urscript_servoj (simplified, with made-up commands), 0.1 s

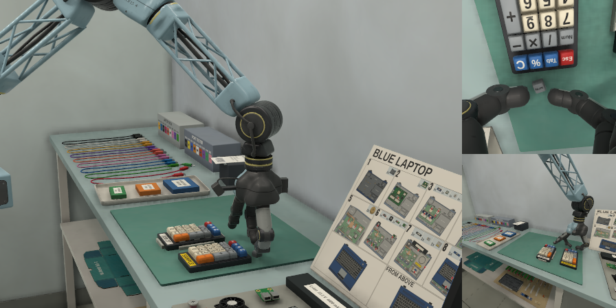R joints 32 45 -18 91 17 46 -124, 587 -505 29, -1 1 -100, 38 93 0, 22, tips 0 -24 158, 30 122 159, 0 21 160, -30 124 157. Torso joints 437. Camera -206 -1581 561, 54 81 -24, 83 -56 -1
servoj([0.5528, 0.7938, -0.3084, 1.5956, 0.3007, 0.8095, -2.1701])
rq_move(219)
set_thumb([0.000, -0.024, 0.158])
set_index([0.030, 0.122, 0.159])
set_middle([0.000, 0.021, 0.160])
set_ring([-0.030, 0.124, 0.157])
set_torso([0.437])

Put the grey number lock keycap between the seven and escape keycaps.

servoj([0.5537, 0.7984, -0.3056, 1.5991, 0.3015, 0.8007, -2.1710])
set_index([0.030, 0.126, 0.156])
